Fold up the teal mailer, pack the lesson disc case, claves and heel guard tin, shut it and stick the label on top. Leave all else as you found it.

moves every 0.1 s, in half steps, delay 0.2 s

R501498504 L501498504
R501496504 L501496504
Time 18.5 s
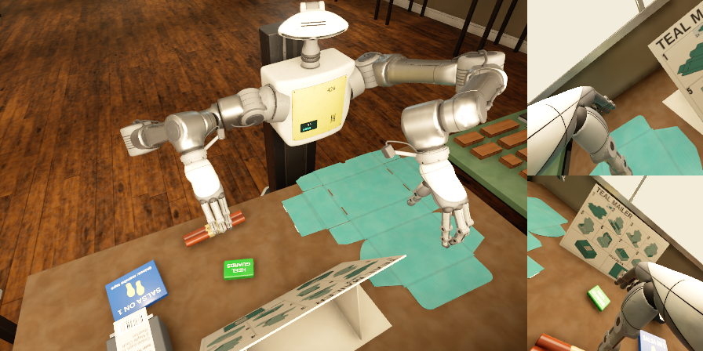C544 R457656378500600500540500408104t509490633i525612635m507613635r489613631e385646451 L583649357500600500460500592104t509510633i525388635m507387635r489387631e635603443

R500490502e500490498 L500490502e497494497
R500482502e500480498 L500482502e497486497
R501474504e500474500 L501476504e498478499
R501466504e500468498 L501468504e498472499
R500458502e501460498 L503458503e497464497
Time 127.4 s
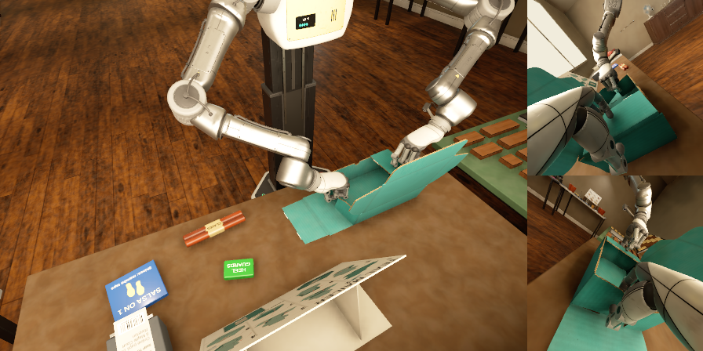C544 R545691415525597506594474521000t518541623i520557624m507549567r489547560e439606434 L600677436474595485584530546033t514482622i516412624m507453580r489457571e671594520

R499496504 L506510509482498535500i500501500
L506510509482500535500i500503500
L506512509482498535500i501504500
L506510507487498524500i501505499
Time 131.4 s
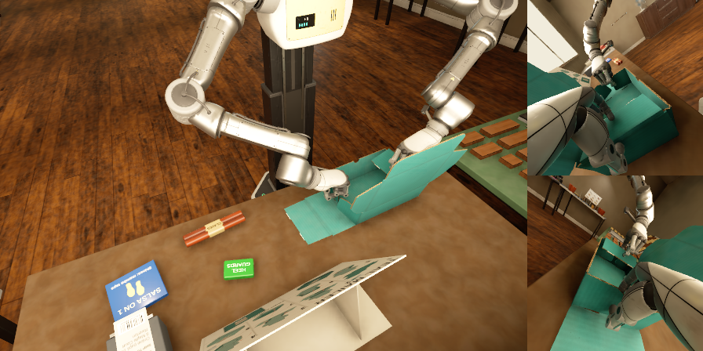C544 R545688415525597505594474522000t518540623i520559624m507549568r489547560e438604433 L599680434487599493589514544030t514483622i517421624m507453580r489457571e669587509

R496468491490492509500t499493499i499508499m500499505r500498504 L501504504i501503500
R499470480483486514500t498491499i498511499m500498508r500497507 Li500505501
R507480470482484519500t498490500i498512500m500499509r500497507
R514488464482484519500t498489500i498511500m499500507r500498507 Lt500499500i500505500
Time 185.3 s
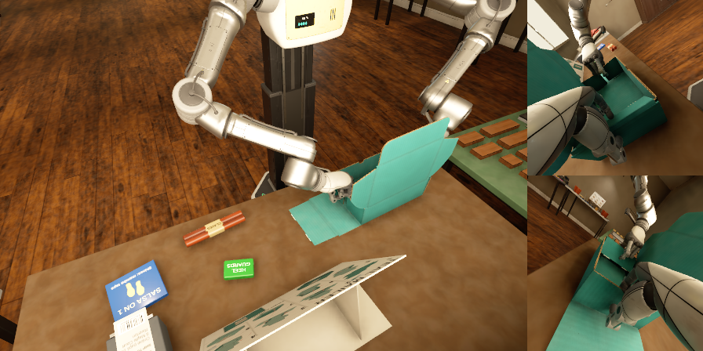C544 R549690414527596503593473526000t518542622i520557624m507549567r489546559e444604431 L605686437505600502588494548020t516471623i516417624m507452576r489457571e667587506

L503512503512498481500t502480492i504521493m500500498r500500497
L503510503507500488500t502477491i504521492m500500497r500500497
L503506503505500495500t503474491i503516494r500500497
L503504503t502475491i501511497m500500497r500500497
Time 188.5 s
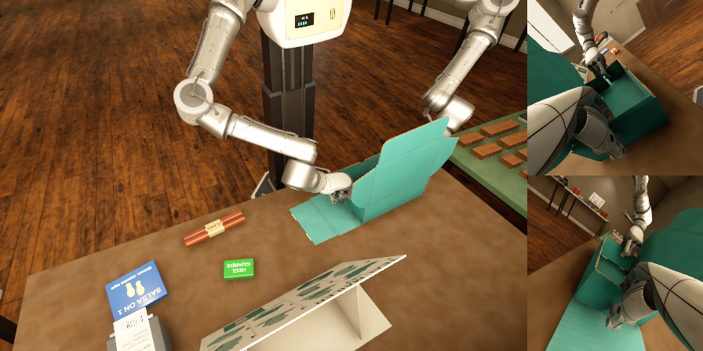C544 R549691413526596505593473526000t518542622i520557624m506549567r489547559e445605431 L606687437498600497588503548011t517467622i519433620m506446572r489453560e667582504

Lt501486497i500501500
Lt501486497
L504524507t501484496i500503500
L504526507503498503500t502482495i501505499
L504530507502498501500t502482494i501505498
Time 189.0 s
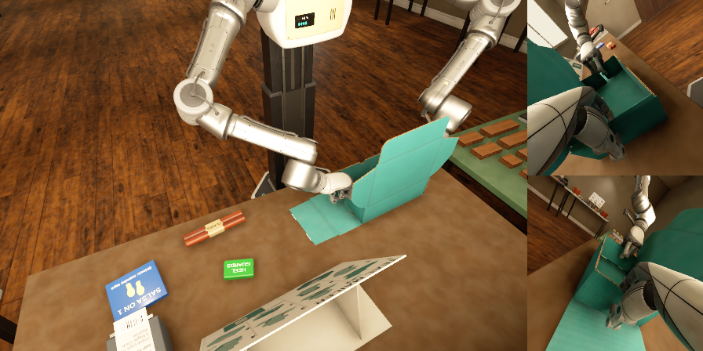C544 R549691413527596505593473526000t518542622i520557624m506549567r489547559e444605431 L606687437501600498588500548011t517467622i519433620m506446571r489453560e667582504

L504534507t502482495
L504536507t502482495
Lt502481495m500503500
L506536509t502481495
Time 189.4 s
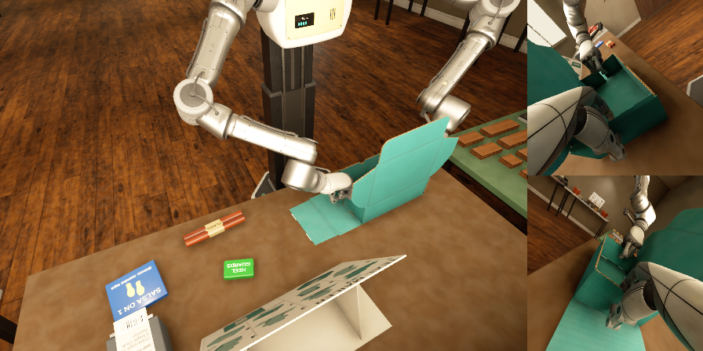C544 R549691413526596505593473526000t518542622i520557624m506549567r489547559e445605431 L606688437502600498588499548010t517467621i519435620m506447571r489453559e667583504

Lt502481495
Lt502481495
Lt502481495
Lt502481495
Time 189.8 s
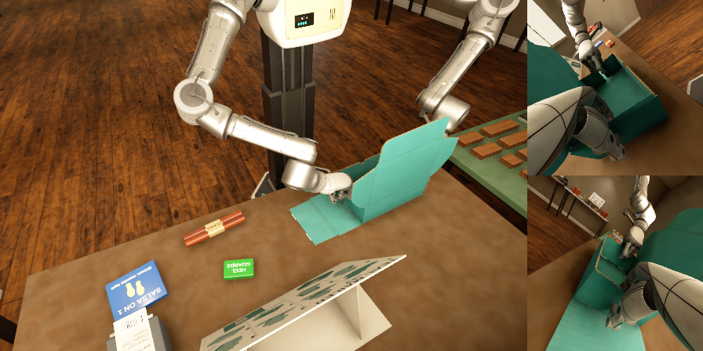C544 R549691413526596505593473526000t518542622i520557624m506549567r489547559e445605431 L606688436503600498588498548010t517468621i519435619m506447570r489453559e667583503

Lt502481495
Lt502481495
Lt502481495
Lt502481495
L506534509t502478493i500506498
L506530509t503473490i502511495
L506526509t503472490
L506522509t503472490i502511495
L506520509504498507500t503472490
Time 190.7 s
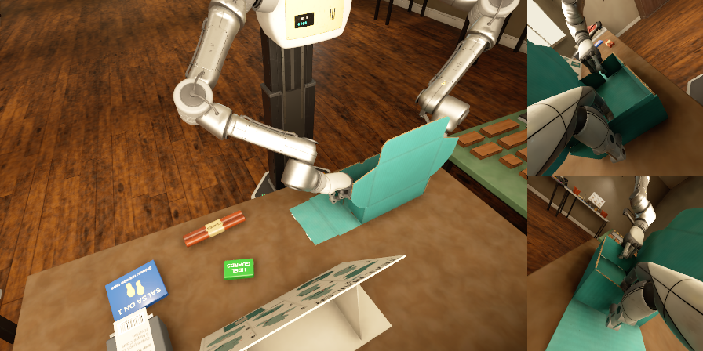C544 R549691413526596505593473526000t518542622i520557624m506549567r489547559e445605431 L606688436503600498588498548010t517467621i519436619m506447570r489453559e667583503

L504516509t503472490
L504512509t503472489
Lt503472489i502512494
Lt503473489
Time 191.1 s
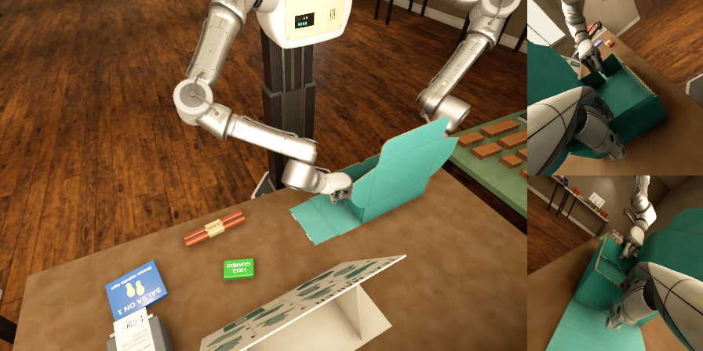C544 R549691413527596505593473526000t518542622i520557624m506549567r489547559e444605431 L606688437503600499588498548010t517466622i519435620m506446571r489453560e667583503

L504512507501498506500t503473489
Lt503473489
L504514507t503473489i502512494
L504516507t503475490i502510495
L504520507t503476491
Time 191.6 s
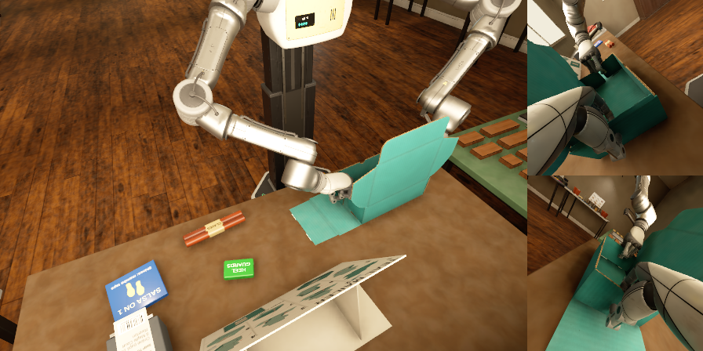C544 R549691413527596505593473526000t518542622i520557624m506549567r489547559e444605431 L606688437503600499588498548010t517466622i519435620m506446571r489453560e667582503

L504524507t503476491i502509495
L504528507t502477491i501508496
L504532507t502477491
L504536509t502477492
Lt502477492i501507497
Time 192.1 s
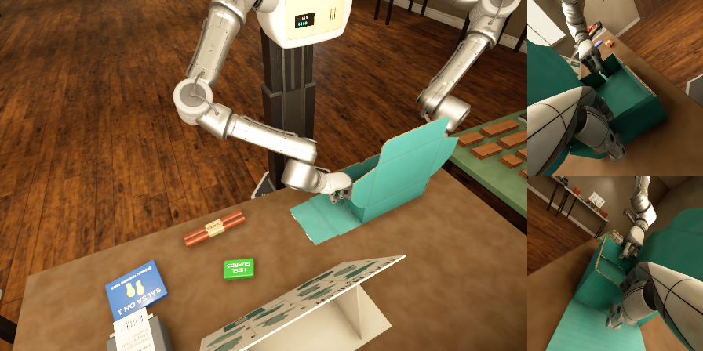C544 R549691413526596505593473526000t518542622i520557624m506549567r489547559e445605431 L606688437503600499588498548010t517467622i519436620m506447571r489453559e667583503

L506534509t502477493
Lt502477493
Lt502477493
Lt502477493
Lt502477493i501506498
Lt502477493
Lt502477493
Lt502477493
Lt502477493
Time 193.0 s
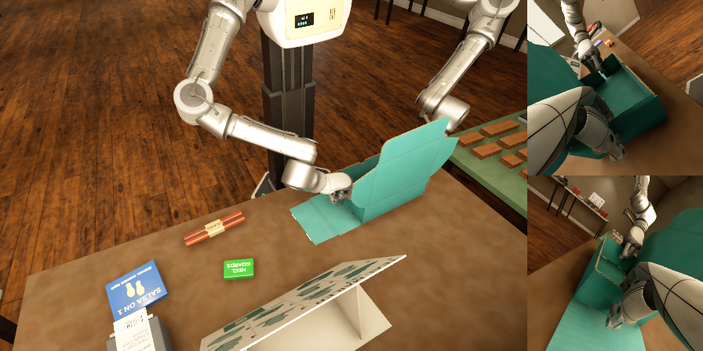C544 R549691413526596505593473526000t518542622i520557624m506549567r489547559e445605431 L606688436503600499588498548010t517467621i519436619m506447570r489453559e666583503

Lt502478493i501505498
Lt502479494i500503499
Lt502481494
Lt502481495i500502500
Lt502482495i500501500
Lt502482496
Lt502482496
Lt502483496
Lt502483496
Lt502483496i500500501m500503500
Lt502483496
Lt501487497i500501500m500502500
L507526511t500496499i500500499m500500501r500500501e498506500
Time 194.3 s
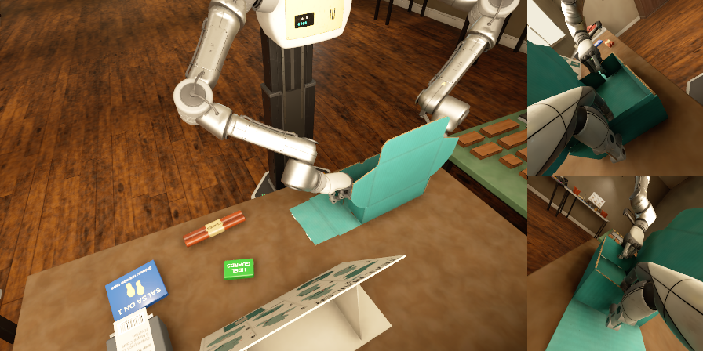C544 R549691413526596505593473526000t518542622i520557624m506549567r489547559e445605431 L606688436503600499588498548010t517468622i519436620m507447570r489453559e667583503

L507520511502498510500t500501500r500500501
L507512511501498512500
L509504512497498515500i500499500
L511500512496498517500t500501500i500499500
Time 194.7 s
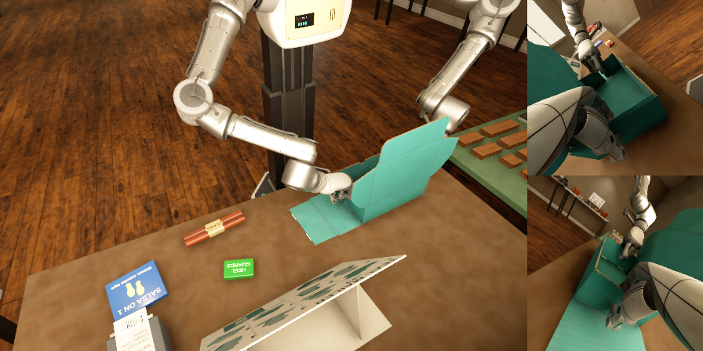C544 R549691413527596505593473526000t518542622i520557624m506549567r489547559e444605431 L606688436502600499588499548013t516470622i519435620m507446570r489453559e667582503

L511494514492498520500t500502500i500498500r500501501
L509490512489500523500m500502500
L508488508488500526500m500503500
L508490508488500528500i499500500
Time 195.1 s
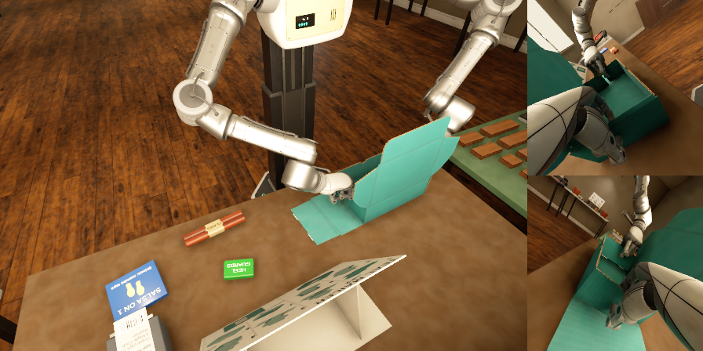C544 R549691413527596505593473526000t518542622i520557624m506549567r489547560e444605431 L607687438491599494587511548017t516472622i519431621m507446572r489453560e670585510

L508492506488500528500i499502499
L508496506488500526500i500502499
L507500504488498526500
R497518505503500503500 L503508503490498519500i500503499m500499500
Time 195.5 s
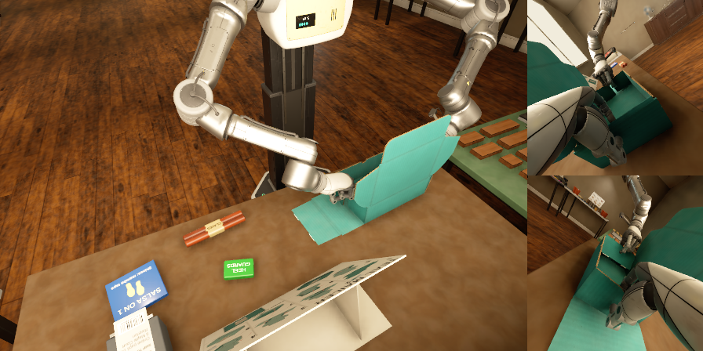C544 R549691413526596505593473525000t518542622i520557624m506549567r489547560e444605431 L608684438473595485584531545017t516472622i518430621m507449572r489454560e670598524

L500514502494500510500
L500512502i500504499
L500510502500500502500
L500510502
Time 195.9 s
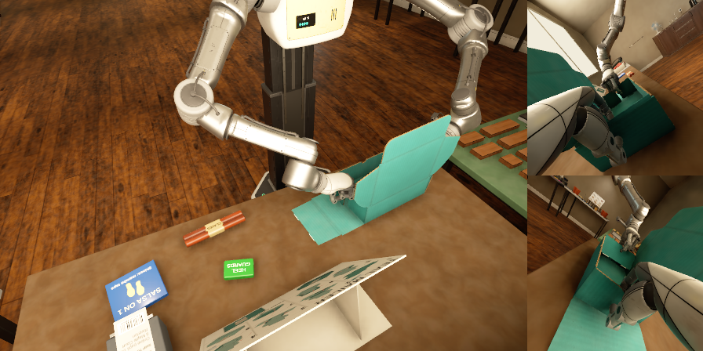C544 R549691413526596505593473525000t518542622i520557624m506549567r489547560e444605431 L608684438464591479580542543017t516472622i518430620m507447570r489454560e668605529

Li500505499
L500512502t500499500i499497503m500506510r500503511
L500516502503498497500
L499520502505496495500t500496500i500500502m500505508r500502508
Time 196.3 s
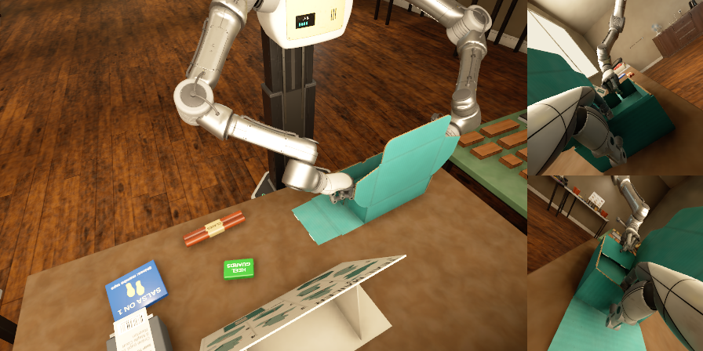C544 R549691413526596505593473525000t518542622i520557624m506549567r489547560e444605431 L608684438463591479580542543017t516472622i518430620m507447570r489454560e668605529

L496528501508498492500t501493499i501505499m500502503r500499498e498490476
L496534501510500489500t500496499i500503499m500501501r500500497e496486468
L496536501511500487500t500496499i500504499m500501502r500500497
L499536502511500487500m500502503r500499497
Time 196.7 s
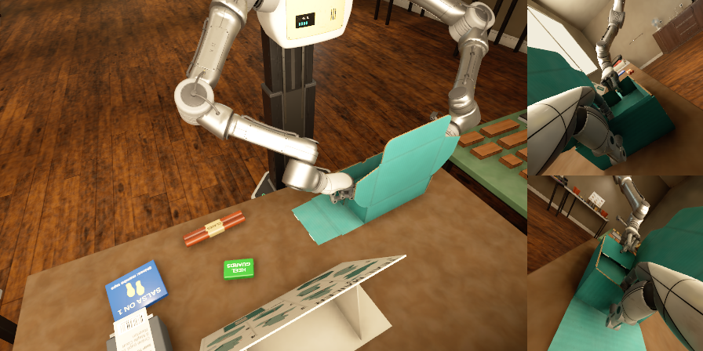C544 R549691413526596505593474525000t518542622i520557624m507549567r489547560e445605431 L608684438469593481581536546012t517468622i518429622m507451570r489456568e670600525

L501534504508500492500t500496500
hold
R497518505
hold
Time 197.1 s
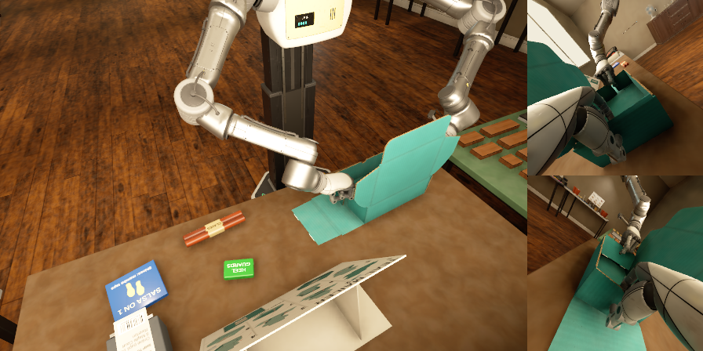C544 R549691413526596506593473525000t518542622i520557624m507549567r489547560e445605431 L607685438478596485584527547013t517469622i518430622m507451567r489455565e670594519

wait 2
R499514504
R499510506
R501506506
R504502507
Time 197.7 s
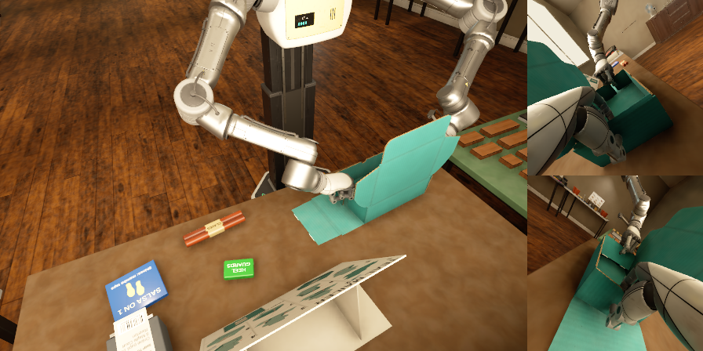C544 R549691413526596506593474525000t518542622i520557624m507549567r489547560e445605431 L607685438478596485584526547013t517469622i518430622m507451567r489455565e670594519

R504500507 Lt500495499i500504500m500502504r500499498
Lt500494499m500501503
Lt500494499m500501502r500499497
Lt500495499i500503499
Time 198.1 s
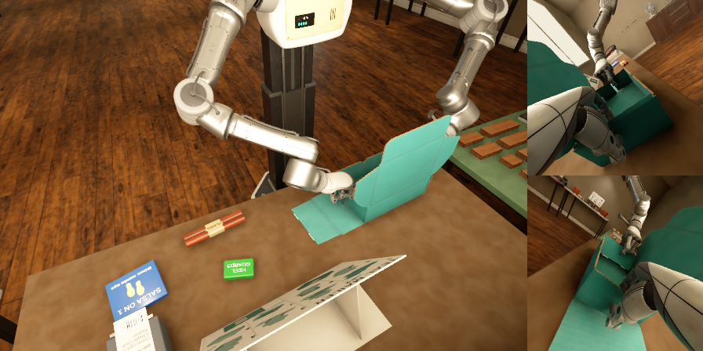C544 R549690414525597506593474525000t518542622i520557624m507549567r489547560e445604430 L608685438478596485584526547013t516469622i518431622m507450567r489455564e671593519

Lt500496499i500501499m500502503
Lt500497500i500501500m500502504r500500501
R502502501 Lt500496500
Lt500494499i500503500
Lt500494499m500502503r500500499
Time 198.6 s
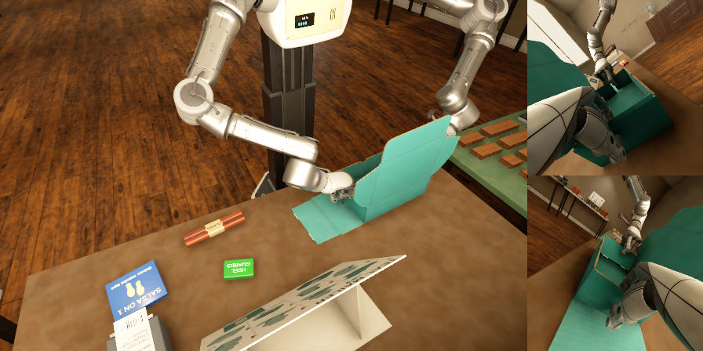C544 R549690414525597506593474525000t518542622i520557624m507549567r489547560e445604430 L607685438478597485584526547013t516470622i518431622m507450566r489454562e671593519

L504530507t501493499i501504499
L503524505501500506500t501490498i501507498
L501516506500500508500t501490497i501507497m500501502r500500499
L501512506497500515500t501490497
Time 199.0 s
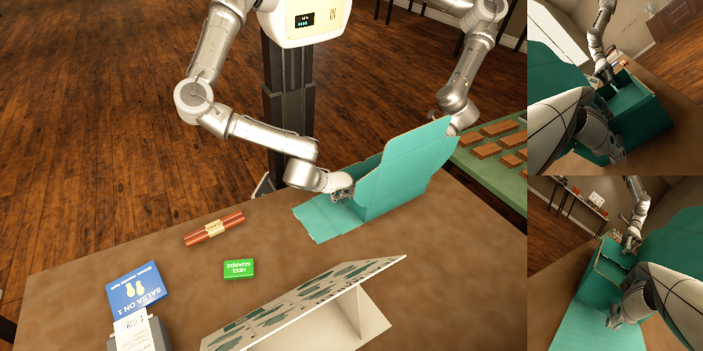C544 R549690414525597506593474525000t518542622i520557624m507549567r489547560e445604430 L607685438478596485584526547013t516470622i518431623m507450566r489454561e671593519

L504508507494500520500t501490497
L504506507491500523500t501490498m500502501r500499499
L504506507490500525500t501489497i501507498
L504504507490498525500t501489497
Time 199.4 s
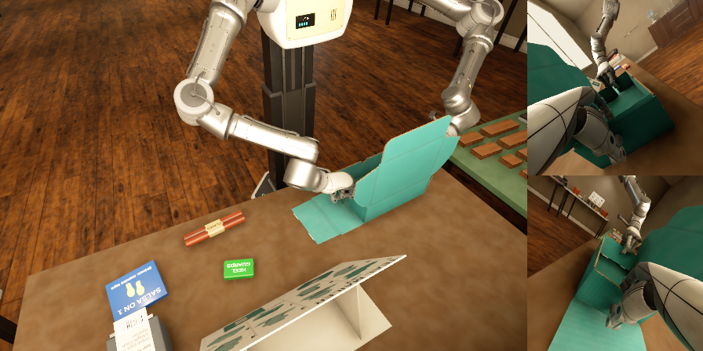C544 R549690414525597507593474525000t518542622i520557624m507549567r489547560e445604430 L608685438470594482582535546013t516469622i518432622m507449567r489454561e669601526

L504504507489498523500t501489497i501507498
L503506505489500523500t501489497i502508497
L501506506491500521500t501490497i502509496
L501510504t501490497
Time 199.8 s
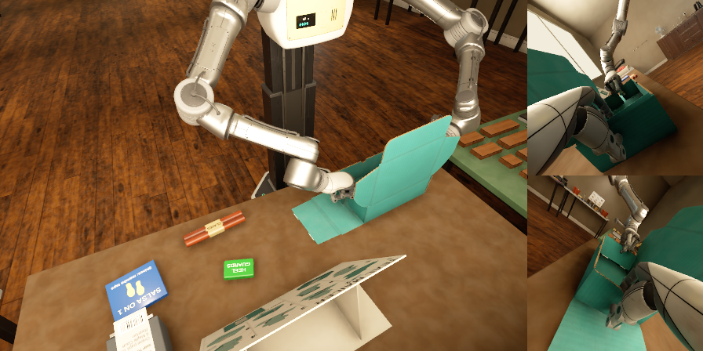C544 R550690414525597506593474525000t518542622i520557624m507549567r489547560e445604430 L608684438457587475575550543010t517467622i518432623m507450568r489453560e665612533

L499512504497500507500t500491498
L499512504
hold
hold
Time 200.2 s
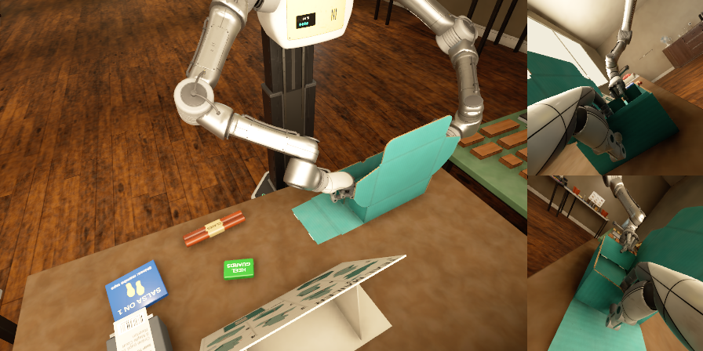C544 R550690414525597506593474525000t518542622i520557624m507549567r489547560e445604430 L608684438451582471572557541009t517466622i519432623m507450568r489453560e663615535

hold
L499518504t500492498i501510496e493508489
L499522504500502502500e491510488
L499526504502502500500t501491498i501508497e487514491
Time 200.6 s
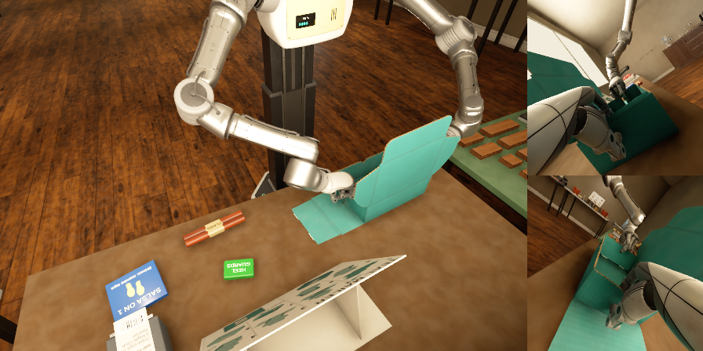C544 R550690414525597506593474525000t518542622i520557624m507549567r489547560e445604430 L608684438451582471572557541009t517466622i519432623m507450568r489453560e663615534

L499530502504500499500
L497532503505500497500
L497534503505500497500
L497536503506500499500
